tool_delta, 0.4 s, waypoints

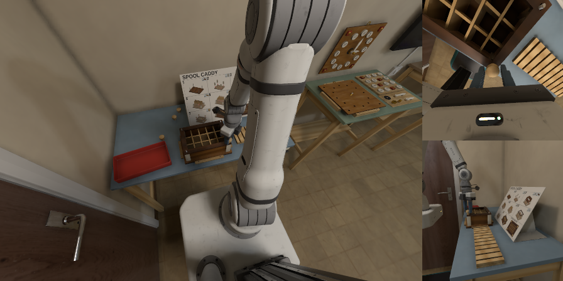R 88 621 433, 0 100 0, 56 0 83, 36. Base. Camera 738, 0 83 56, 100 0 0

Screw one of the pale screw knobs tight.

R500500500500500394500
